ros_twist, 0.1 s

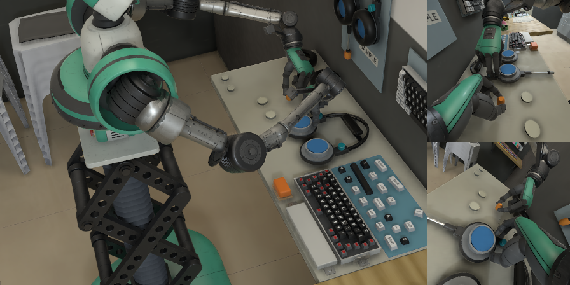R 534 -37 39, 0 0 -100, 12 99 0, 40, tips 15 20 125, 23 75 126, 6 75 126, -10 40 66, -22 39 60. L 513 88 41, -44 -21 -87, -41 91 -2, 4, tips 15 -33 124, 16 -61 125, 7 -44 67, -10 -40 59, -21 -40 53. Base. Camera -58 -1369 1249, 16 73 -66, 95 -29 -9

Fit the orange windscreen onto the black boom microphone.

right_twist: {linear: {x: 0.000, y: 0.000, z: 0.000}, angular: {x: 0.00, y: 0.00, z: 0.00}}
right_gripper: {position: 0.041}
right_thumb: {thumb_x: 0.000, thumb_y: 0.000, thumb_z: 0.000}
right_index: {index_x: 0.000, index_y: 0.000, index_z: 0.000}
right_middle: {middle_x: 0.000, middle_y: 0.000, middle_z: 0.000}
right_ring: {ring_x: 0.000, ring_y: 0.000, ring_z: 0.000}
right_little: {little_x: 0.000, little_y: 0.000, little_z: 0.000}
left_twist: {linear: {x: -0.104, y: -0.066, z: 0.028}, angular: {x: 0.19, y: -0.75, z: -0.19}}
left_gripper: {position: 0.000}
left_thumb: {thumb_x: 0.000, thumb_y: 0.000, thumb_z: 0.000}
left_index: {index_x: 0.000, index_y: 0.000, index_z: 0.000}
left_middle: {middle_x: 0.000, middle_y: -0.001, middle_z: -0.016}
left_ring: {ring_x: 0.000, ring_y: 0.000, ring_z: 0.000}
left_little: {little_x: 0.000, little_y: 0.000, little_z: 0.000}
cmd_vel: {linear: {x: 0.000, y: 0.000}, angular: {z: 0.00}}
